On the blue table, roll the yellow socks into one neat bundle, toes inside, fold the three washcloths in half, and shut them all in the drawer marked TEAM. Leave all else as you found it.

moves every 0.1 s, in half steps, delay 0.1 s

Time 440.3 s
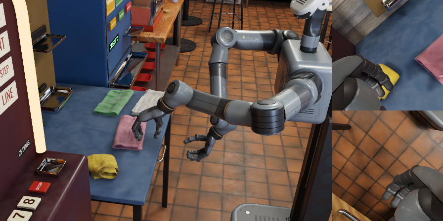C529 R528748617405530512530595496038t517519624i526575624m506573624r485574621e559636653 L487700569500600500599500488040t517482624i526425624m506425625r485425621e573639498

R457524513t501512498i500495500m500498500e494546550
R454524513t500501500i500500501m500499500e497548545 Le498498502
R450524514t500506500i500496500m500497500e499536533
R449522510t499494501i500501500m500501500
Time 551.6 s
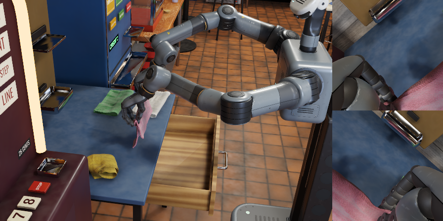C529 R478699639509600499401509513001t516534624i524552625m506552625r487548621e566621690 L472698590508600499599492488001t516468623i524451625m506450624r487453621e554643518

R526544500500500498500 L525544494499500496500
R542536499499500496500 L541536493499500496500
R550522496499500494500 L550524494499500496500
R554514495501500494500 L556514493499500494500
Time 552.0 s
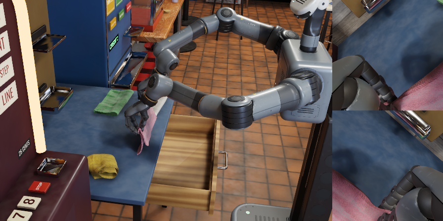C529 R485707638512599498402512513001t516534624i524552625m506552625r487548621e566624691 L479707589512599499599488488001t516468623i524451624m506450624r487453621e556647516

R558512495501500494500 L560514493499500494500e518492473
R556516495499500494500e510486513 L556516493499500492500
R550520496499500492500e507488509 L550520494499500492500
R536526498498500490500 L538526496498500490500
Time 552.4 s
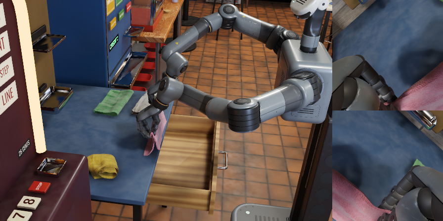C529 R496710637516599498402516513001t516534624i524552625m506552625r487548621e568621694 L489709588516599498598484488001t516468623i524451624m506451624r487453621e559646512

R526534498500500488500 L528534496498500488500
R516534499500500490500 L516534497500500488500
R508526501499500492500 L508528497
R504514499 L504514499499500496500
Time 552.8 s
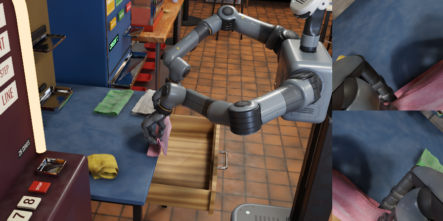C529 R501717636523597497403523513001t516534624i524551625m506551625r487548621e567623694 L495716587523597497597477488001t516468623i524451624m506451624r487453621e560647511

R500504500 L504504499
Rt506538482
hold
hold
R500504500500498498500 L498506500500500498500
